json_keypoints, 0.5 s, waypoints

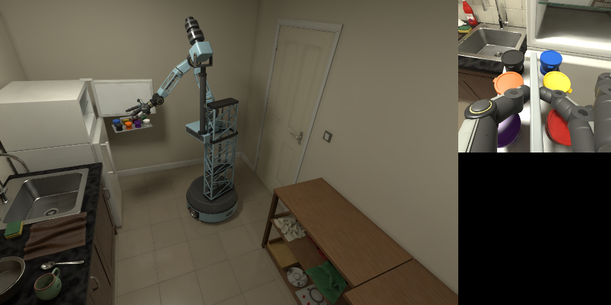R 350 661 434, 20 84 -50, 97 -23 0, 6, tips 0 -16 175, 30 103 173, 0 13 178, -30 97 176. Base. Camera -1492 1345 1261, 58 -62 -53, -69 -72 7
{"arm": {"points": [326.0, 559.3, 494.2, 337.3, 663.6, 434.5, 362.9, 657.5, 434.4], "thumb": [0.0, -16.2, 175.0], "index": [30.3, 103.4, 173.1], "middle": [0.0, 13.5, 177.7], "ring": [-30.3, 97.0, 175.8]}, "base": [0.0, 0.0, 0.000]}

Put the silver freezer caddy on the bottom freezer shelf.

{"arm": {"points": [324.1, 557.7, 497.9, 338.6, 661.5, 438.6, 358.0, 656.8, 438.5], "thumb": [0.0, 18.8, 153.9], "index": [30.3, 108.5, 169.1], "middle": [0.0, -36.8, 140.6], "ring": [-30.3, 96.6, 175.9]}, "base": [93.9, -4.5, -0.100]}
